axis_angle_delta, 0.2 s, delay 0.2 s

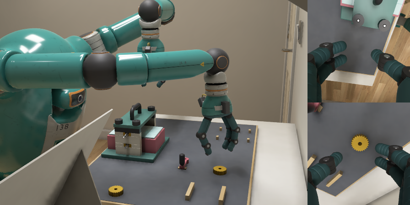R 643 -1 887, 7 -5 -100, 59 81 0, 49, tips 0 -33 145, 12 32 147, -12 33 147. L 360 175 1011, 0 1 -100, -96 -27 0, 36, tips 0 27 146, 12 -26 147, -12 -26 147. Base. Camera 898 -932 1285, -42 87 -27, 90 43 -2

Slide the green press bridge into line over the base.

right position: 0.0 0.0 0.0; thumb: 0.0 0.0 0.0; index: 0.0 0.0 0.0; middle: 0.0 0.0 0.0
left position: -0.3 -8.7 0.1; rotation: -0.04 0.03 -1.00 6.1; gripper: 3.6; thumb: 0.0 0.0 0.0; index: 0.0 0.0 0.0; middle: 0.0 0.0 0.0
base: 0.0 0.0 0.0
